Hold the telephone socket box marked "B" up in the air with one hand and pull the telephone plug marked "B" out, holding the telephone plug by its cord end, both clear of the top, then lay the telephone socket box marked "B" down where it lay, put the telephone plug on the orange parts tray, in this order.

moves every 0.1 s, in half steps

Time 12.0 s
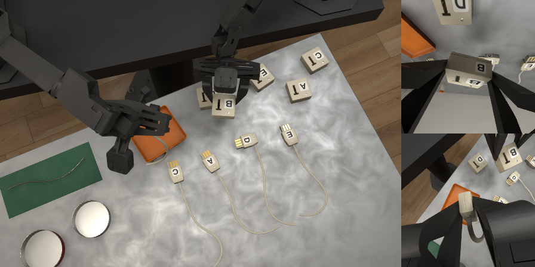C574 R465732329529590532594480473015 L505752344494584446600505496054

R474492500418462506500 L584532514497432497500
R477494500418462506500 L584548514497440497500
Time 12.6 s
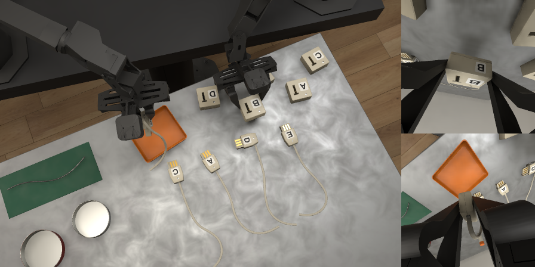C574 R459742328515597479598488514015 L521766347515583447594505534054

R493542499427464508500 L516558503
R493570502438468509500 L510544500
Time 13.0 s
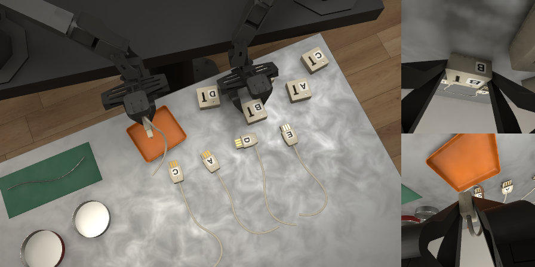C574 R458752328515585449595501530015 L523774347515583447594505533054

R499558504
R500530503494494501500
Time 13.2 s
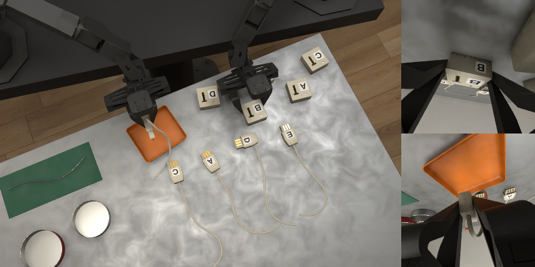C574 R457759328515583447594504533015 L523774347514583446594505533054

hold
hold
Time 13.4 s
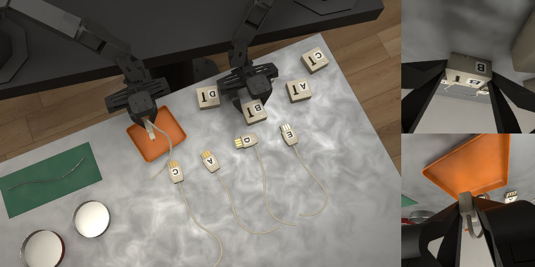C574 R457760328515583446594504534015 L523774347514583446594505533054

hold
L503510503
L500512503
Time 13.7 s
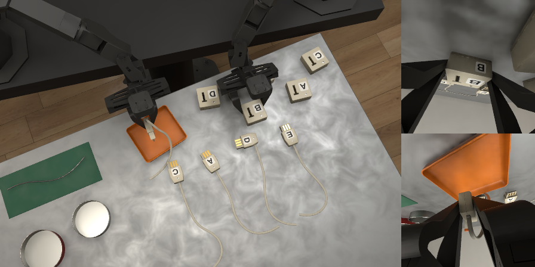C574 R457760328515583446594505534015 L523774347514583446594505533054

L500514503
L502514504503500500512
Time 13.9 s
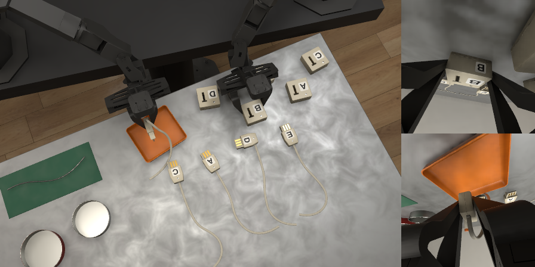C574 R457760328515583446594505534015 L523774347514583446594505533054

hold
hold
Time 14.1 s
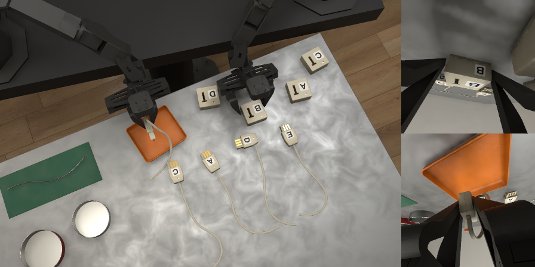C574 R457760328515583446594505534015 L523775347514583446594505533066

L500506503
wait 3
R516502500499498494500 L497468503499500502500
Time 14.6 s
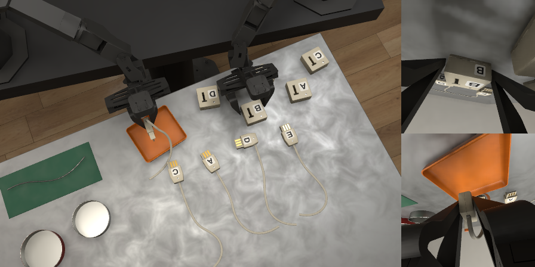C574 R457760328515583446594505534015 L523775347514583446594505533066

R524514499 L496428505495500503500
R523534500501496493500 L501392511
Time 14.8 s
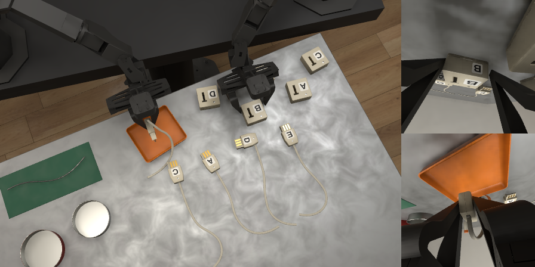C574 R458763328516583446594504534015 L523773348515584447594503533066

R518550499 L505360517
R514550499 L525354523
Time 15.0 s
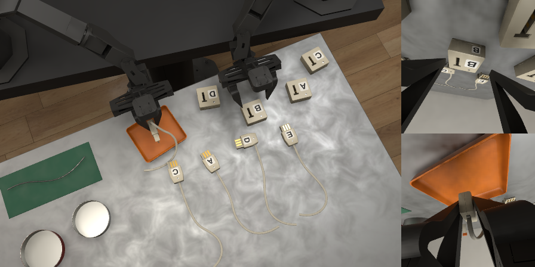C574 R460766328518583447594502535015 L524764349515583446595504532066

R507548498 L547358528
R501538498 L574376529
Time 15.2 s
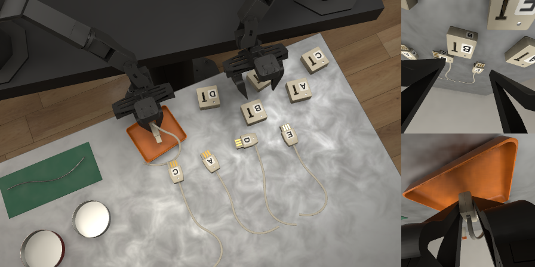C574 R460771328519583447594502535015 L527754351515583446595504531066

R501526498 L595396528
R500514497 L593424522493498505500
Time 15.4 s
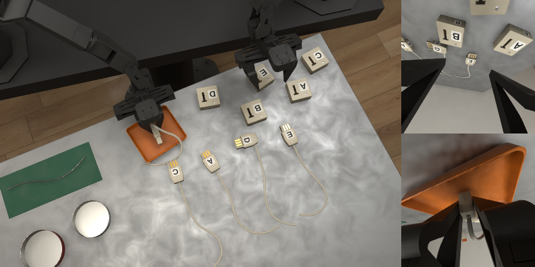C574 R460773328519582447594502535015 L535748354514583446595504532066

R500506497498500499525 L577446516
L551464510493498505500
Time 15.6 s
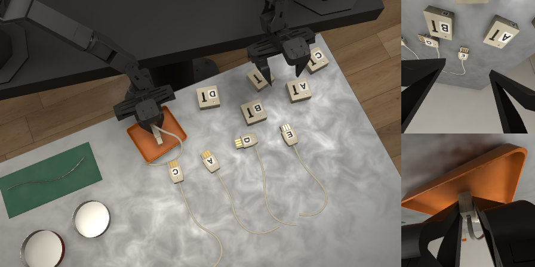C574 R460773328519582446594501535015 L541745355515583446595504532066

hold
hold
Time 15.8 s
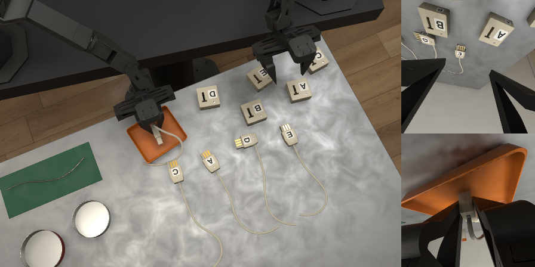C574 R460773328519582446594501535015 L542745355515583446594505533066

hold
hold
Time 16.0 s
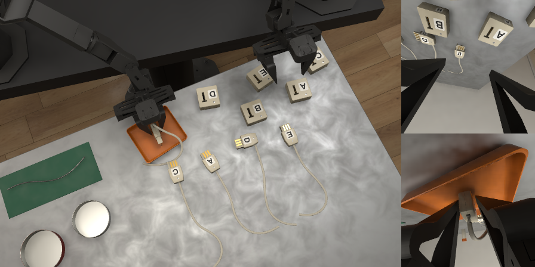C574 R460773328519582446594502535037 L543745355515583446594505533066

hold
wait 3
R501466508498498496500
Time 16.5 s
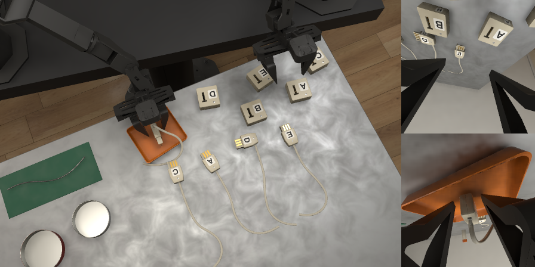C574 R460774328519582446594502535040 L543745355515583446594505533066

R499436520497498495500
R494404536
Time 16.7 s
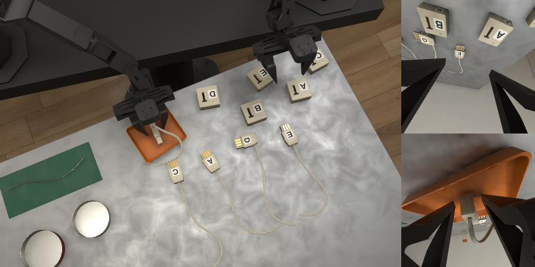C574 R459773329518582446594503535040 L543745356515583446594505533066

R492374548
R490354554
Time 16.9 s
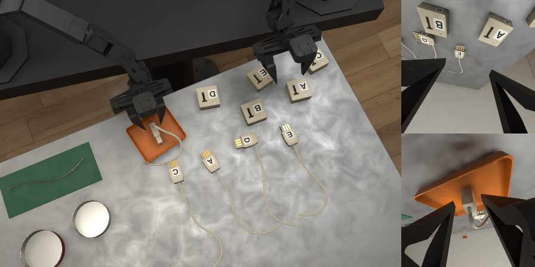C574 R458767332518582446593503536040 L543745356515583446594505533066

R487350554499500492500
R492360545500500490500
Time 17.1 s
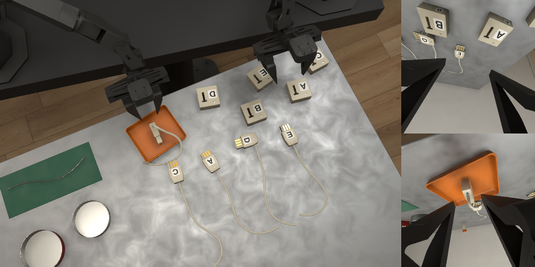C574 R457758336518582446593503536040 L543745356515583446594505533066

R496378533499500489500
R502408520
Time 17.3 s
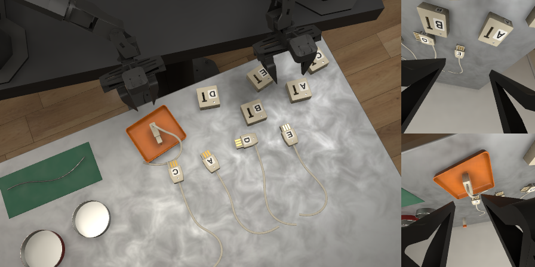C574 R456751340518583446593503536040 L543745356515583446594505533066

hold
hold
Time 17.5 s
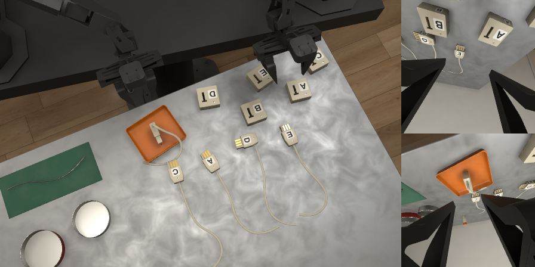C574 R455749341518582446593503536040 L543745356515583446594505533066

hold
hold
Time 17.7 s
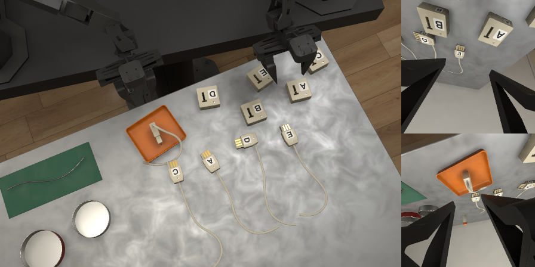C574 R455748341518582446593503535040 L543745356515583446594505533066

hold
hold
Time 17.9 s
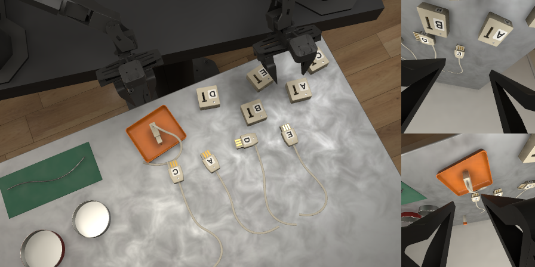C574 R455748341518582446593503535040 L543745356515583446594505533066

hold
hold
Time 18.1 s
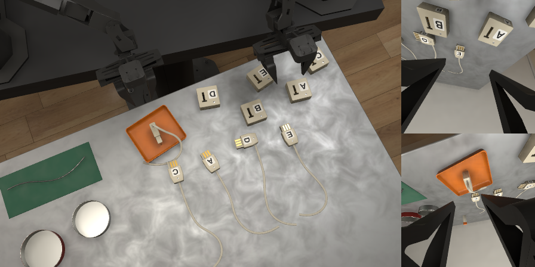C574 R455748341518582446593503535040 L543745356515583446594505533066

hold
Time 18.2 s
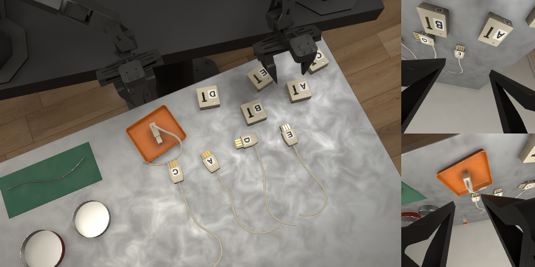C574 R455748341518582446593503535040 L543745356515583446594505533066

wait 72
R508462499
hold
hold
hold
hold
hold
hold
hold
hold
hold
hold
hold
hold
hold
hold
hold
hold
hold
hold
hold
hold
hold
hold
hold
hold
hold
hold
hold
hold
hold
hold
hold
hold
hold
hold
hold
hold
hold
hold
hold
hold
hold
hold
hold
hold
hold
hold
hold
hold
hold
hold
hold
hold
hold
hold
hold
hold
hold
hold
hold
hold
hold
hold
hold
hold
hold
hold
hold
hold
hold
hold
hold
done
